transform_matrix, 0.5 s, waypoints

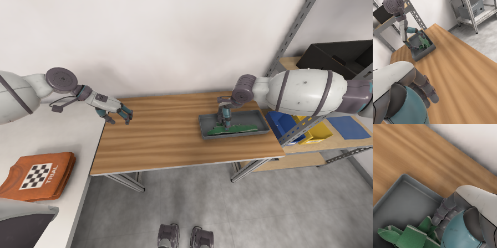R 621 -144 842, -42 -10 -90, 88 21 -43, 60, tips 21 18 153, 30 98 154, 6 98 154. L 520 383 915, 0 0 -100, -20 98 0, 48, tips 22 -24 153, 30 -92 155, 6 -92 154. Camera 187 10 1432, 57 7 -82, 13 -99 0
right matrix: -0.228 0.880 -0.417 0.621 0.974 0.205 -0.100 -0.144 -0.002 -0.428 -0.904 0.842; gripper: 0.060; thumb: 0.021 0.018 0.153; index: 0.030 0.098 0.154; middle: 0.006 0.098 0.154
left matrix: -0.979 -0.202 -0.003 0.520 -0.202 0.979 -0.004 0.383 0.004 -0.004 -1.000 0.915; gripper: 0.048; thumb: 0.022 -0.024 0.153; index: 0.030 -0.092 0.155; middle: 0.006 -0.092 0.154

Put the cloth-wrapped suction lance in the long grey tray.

right matrix: -0.228 0.834 -0.503 0.595 0.974 0.199 -0.111 -0.150 0.008 -0.515 -0.857 0.845; thumb: 0.021 0.017 0.153
left matrix: -0.979 -0.202 -0.002 0.520 -0.201 0.979 -0.005 0.382 0.003 -0.004 -1.000 0.915; thumb: 0.021 -0.024 0.153
